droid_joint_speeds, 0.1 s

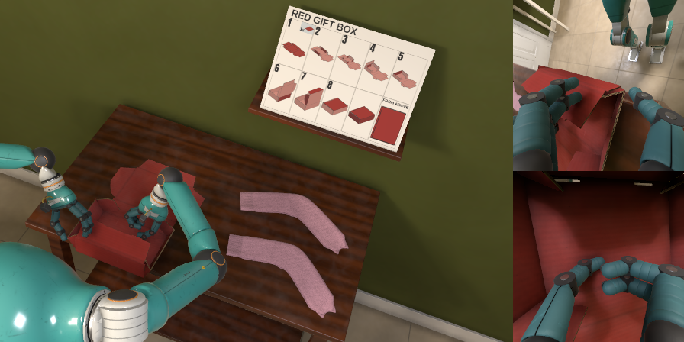R joints 75 35 -46 80 85 -97 -35, 478 -60 17, -33 27 -90, 9 96 26, 0, tips 0 0 144, 12 11 108, -12 12 108. L joints 80 68 -69 112 118 -61 -37, 372 85 77, -34 -58 -74, -19 81 -55, 70, tips 0 53 146, 12 -35 147, -12 -32 146. Torso joints 417. Base. Camera -387 -546 1455, 66 12 -74, 32 -94 13

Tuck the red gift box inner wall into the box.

[0.00, 0.00, 0.00, 0.00, 0.00, 0.00, 0.00, 0.90, 0.000, 0.000, 0.000, 0.000, 0.000, 0.000, 0.000, 0.000, 0.000, 0.13, -0.01, -0.04, 0.11, -0.31, -0.03, -0.15, 0.47, 0.000, 0.000, 0.000, 0.000, 0.000, 0.000, 0.000, 0.000, 0.000, 0.000, 0.000, 0.000, 0.00]
